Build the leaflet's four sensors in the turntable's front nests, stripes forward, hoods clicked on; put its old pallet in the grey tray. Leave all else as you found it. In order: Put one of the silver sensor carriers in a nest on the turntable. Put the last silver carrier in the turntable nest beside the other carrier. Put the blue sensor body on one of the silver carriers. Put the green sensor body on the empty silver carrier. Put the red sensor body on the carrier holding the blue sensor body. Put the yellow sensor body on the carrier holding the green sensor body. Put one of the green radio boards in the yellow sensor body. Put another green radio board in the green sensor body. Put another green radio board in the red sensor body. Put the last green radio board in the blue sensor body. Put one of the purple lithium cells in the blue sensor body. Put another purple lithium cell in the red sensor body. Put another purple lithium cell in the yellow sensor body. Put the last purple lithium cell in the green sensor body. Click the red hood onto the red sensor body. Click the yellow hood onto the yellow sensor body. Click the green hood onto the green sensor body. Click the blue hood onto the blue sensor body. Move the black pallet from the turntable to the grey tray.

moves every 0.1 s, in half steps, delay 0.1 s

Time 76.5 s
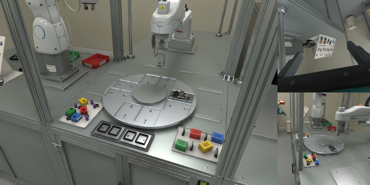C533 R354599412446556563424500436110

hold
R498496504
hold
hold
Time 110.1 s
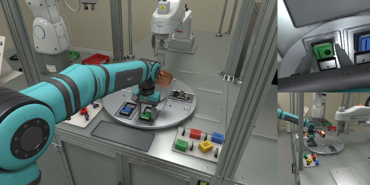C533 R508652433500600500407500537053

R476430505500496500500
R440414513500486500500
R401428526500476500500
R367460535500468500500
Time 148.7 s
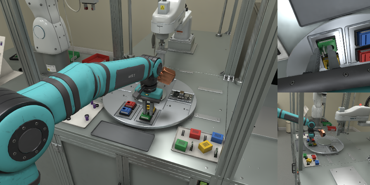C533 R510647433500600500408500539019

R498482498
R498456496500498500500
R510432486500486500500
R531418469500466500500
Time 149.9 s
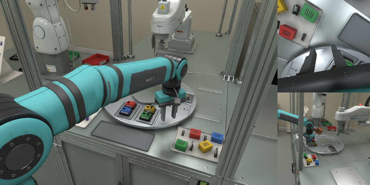C533 R532640413500600500408500461038

R588534418498404500500
R586532420498406500500
R577528428500416500500
R563522441500430500500
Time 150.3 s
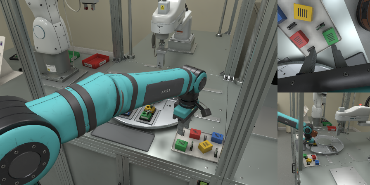C533 R545646401500600500439500421038

R543514457500450500500
R523508474
hold
hold
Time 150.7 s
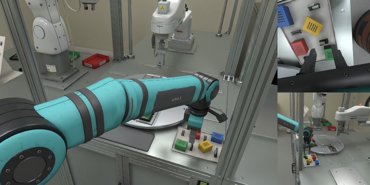C533 R552648395499600501462500407038

hold
hold
R498518498
R498540498500498498500
R498552498
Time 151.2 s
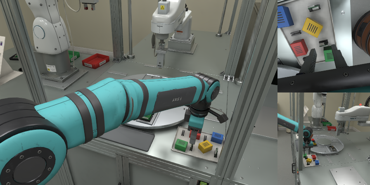C533 R553649394500600500463500407038

R498550498
R498532498
R498518498
hold
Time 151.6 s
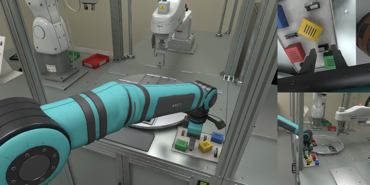C533 R552657394500600500464500407038

R498500498500500500474
hold
R498496498
hold
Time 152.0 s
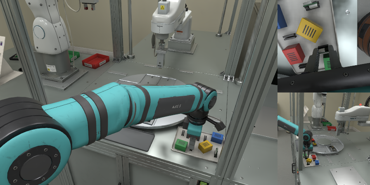C533 R552658394500600500464500407023

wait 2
R498480498
R496462502
R482436514
R463420533
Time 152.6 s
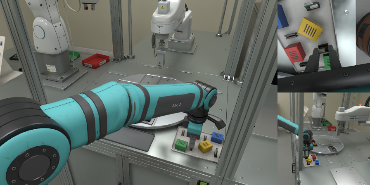C533 R552655395500600500464500407023

R435422561
R410434586
R392450604
R382462612
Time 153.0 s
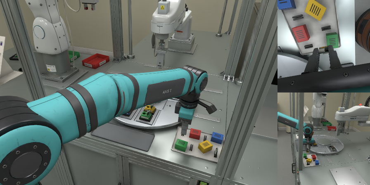C533 R543644404501600500464500407023

R378466617
R376470617
R376470617502502502500
R376472617
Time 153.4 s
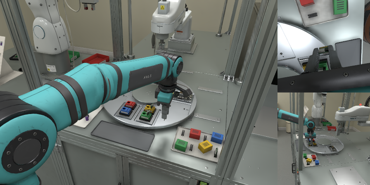C533 R525639422501600499464500407023

R376472617
R376474619
R378480619
R382492612
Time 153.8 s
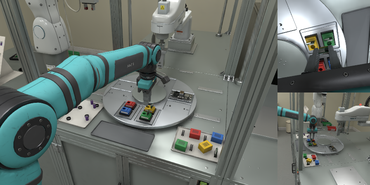C533 R507635440500600500463500407023

R406514590
R433532563
R463532533
hold
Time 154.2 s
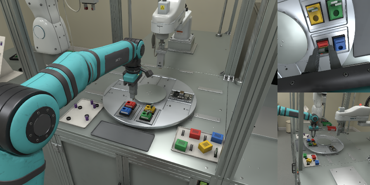C533 R493638453500600500463500407023

hold
R496500500
hold
hold
R498498498
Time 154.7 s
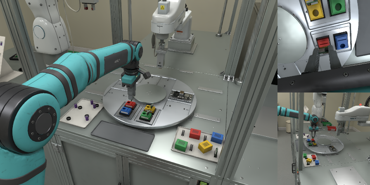C533 R491640455500600500463500407023

R498502496496500500500
R498506494492500502500
R498510494488500504500
R498512492488500504500
R498514492486500504500
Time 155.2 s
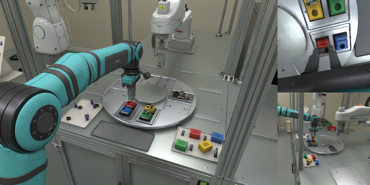C533 R491641454499600497463497407023

R498512492486500504500
R498510496488500504500
R498506500
R498502504
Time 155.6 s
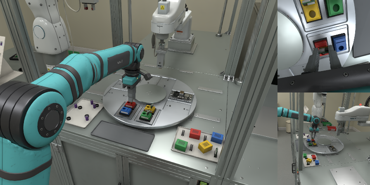C533 R491643453497599490463490408023

R498500508
R498500508
R500500506
R502500504
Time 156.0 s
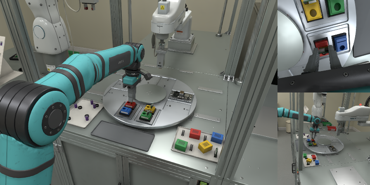C533 R491644454496599489463488408023

R502502502504500498500
R500502498508500496500
R498502496514500494500
R496502494516500494500
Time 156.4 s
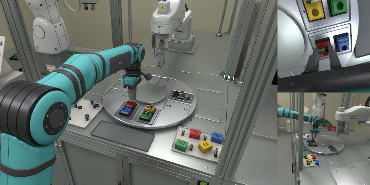C533 R492645455496599490463489408023

R496506494516500494500
R498508496512500496500
R498510496510500496500
R498510498
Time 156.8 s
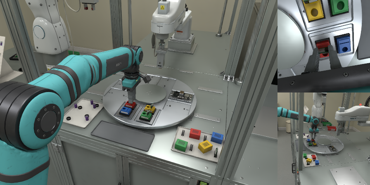C533 R492646455499600497463497407023

hold
R498502498
hold
hold
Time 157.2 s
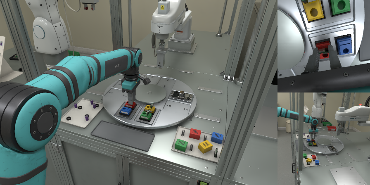C533 R491647454501600500463500407023

R498498498
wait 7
R498496498500500500511
hold
hold
hold
R500492498
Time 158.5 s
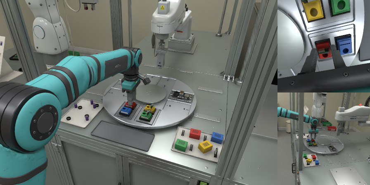C533 R491647454501600500463500407034

R500470498
R506444492500504498500
R531422471500518496500
R563418447498534492500
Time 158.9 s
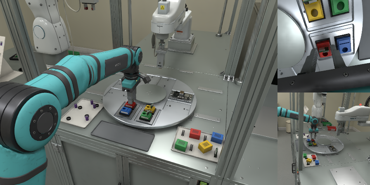C533 R492644454501600500463500407034

R596442420494552490500
R618476404492562488484
R630506393490568486500
R634518389488570486500
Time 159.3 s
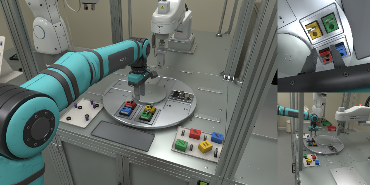C533 R504634445504600497443500418023

R634520385486572486500
R634522385484572488500
R634524383484574490500
R634524385484574490500
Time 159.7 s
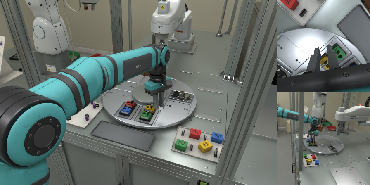C533 R524638428508599488417500444018

R632524383482572492500
R632524385482572494500
R630526385480572496500
R630524385480572498500
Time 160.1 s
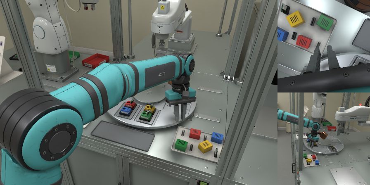C533 R545642411504597477402499480018

R626524387482570498500
R620522393482568500500
R600518410486556500500
R577514430488544502500
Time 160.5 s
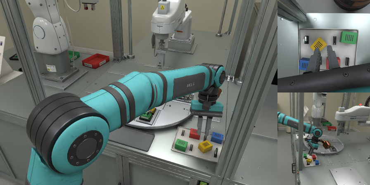C533 R564645395494595468402499517018

R547508457492526500500
R524502478496514500500
hold
hold
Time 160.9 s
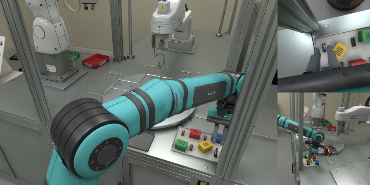C533 R574648386487593466407500536018

hold
hold
R498520498
R496540498
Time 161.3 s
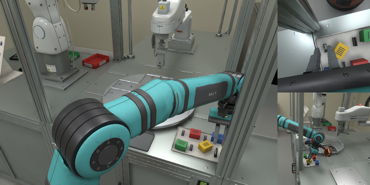C533 R575648386486593466407500537018

R496554498
R498550500
R498534498
hold
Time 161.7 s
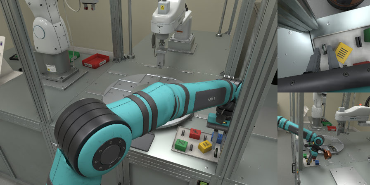C533 R574655386486593465407500537018

R498504498500500500500
R498500498500500500482
hold
hold
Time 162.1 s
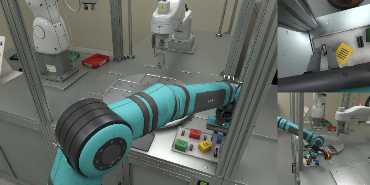C533 R574657386486593465407500537008

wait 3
R498480498
R496460500
R482426510
R462404523
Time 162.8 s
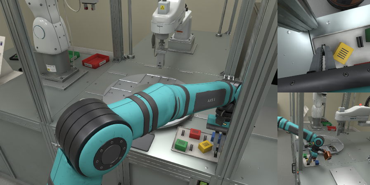C533 R574655386486593465407500537008

R427408548
R395426568
R372454585
R360470595500502500500
